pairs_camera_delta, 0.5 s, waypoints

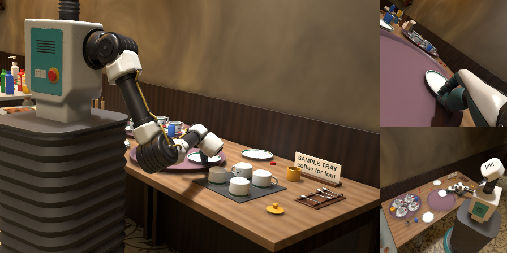R 56 138 1679, -4 73 68, 3 -68 73, 0, tips 18 39 125, 22 50 126, 5 50 124, -10 43 56, -22 42 51. Base. Camera 1320, 5 -97 -22

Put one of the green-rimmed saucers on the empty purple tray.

position x=+8 y=+0 z=+3 rotation rx=-0.7 ry=+0.1 rz=-0.2 thumb thumb_x=+7 thumb_y=+32 thumb_z=-16 index index_x=-3 index_y=-16 index_z=-7 middle middle_x=-1 middle_y=-13 middle_z=-8 ring ring_x=+0 ring_y=+0 ring_z=+0 little little_x=+0 little_y=+0 little_z=+1 | base forward=+0 left=+0 turn_left=+0.0
